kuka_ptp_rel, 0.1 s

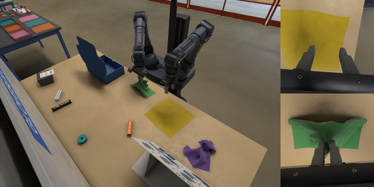R joints -53 36 -22 93 -5 65 41, 409 18 895, -1 0 -100, -9 -100 0, 9. L joints 0 11 1 92 -21 79 -94, 431 283 966, -1 0 -100, -99 17 1, 49. Torso joints 390. Base. Camera 1095 649 1675, -52 -49 -70, -64 77 -6

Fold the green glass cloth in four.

R: PTP_REL {A1 -0.07, A2 -1.23, A3 -0.15, A4 -0.48, A5 -0.34, A6 1.62, A7 -0.24}
R: GRIP(0.1)
